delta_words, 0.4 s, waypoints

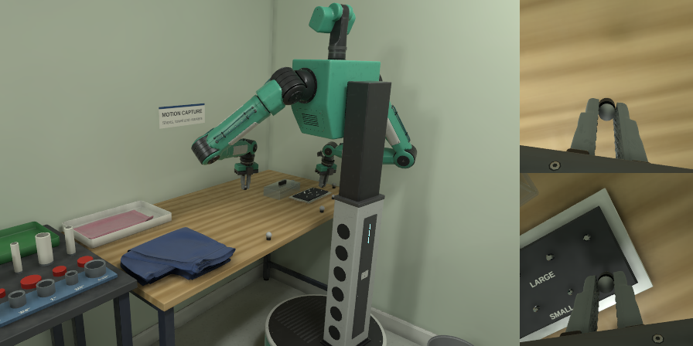R 359 644 2060, -11 98 17, 84 0 54, 16. L -57 609 1884, -4 100 7, 88 1 47, 16. Base. Camera 702, 1 27 96, 100 -3 0

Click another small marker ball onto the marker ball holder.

R left 1 down 6 close 10 L right 0 close 10 B500500500
